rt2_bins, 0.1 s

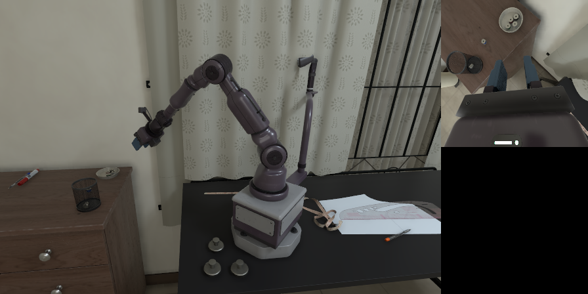R 514 129 260, 73 13 -67, 13 -99 -5, 34. Camera -315 661 607, 58 -73 -36, -78 -62 1

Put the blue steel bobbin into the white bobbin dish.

0 140 139 119 129 124 140 163
